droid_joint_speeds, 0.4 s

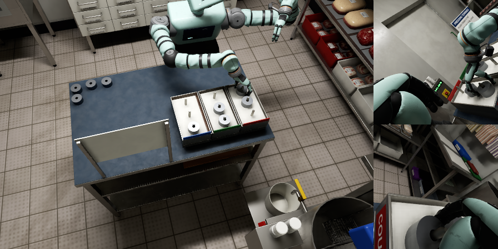R joints 117 25 -63 69 101 -82 49, 624 126 941, 0 1 -100, 71 71 1, 61, tips 12 2 105, 18 76 105, 4 76 106. L joints 44 90 35 115 131 -95 44, 471 312 1117, 38 -22 -90, -78 45 -44, 24, tips 12 -21 105, 18 -57 105, 4 -57 105. Torso joints 93. Base. Camera 1411 -333 2075, -49 10 -87, 20 98 0

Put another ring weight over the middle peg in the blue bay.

[0.08, -0.01, 0.03, -0.08, 0.09, -0.07, -0.02, 0.28, 0.000, 0.000, -0.003, 0.000, 0.003, 0.000, 0.000, -0.001, -0.003, 0.00, 0.00, 0.00, 0.00, 0.00, 0.00, 0.00, 0.71, 0.000, 0.000, 0.000, 0.000, 0.000, 0.000, 0.000, 0.000, 0.000, 0.000, 0.000, 0.000, 0.000]
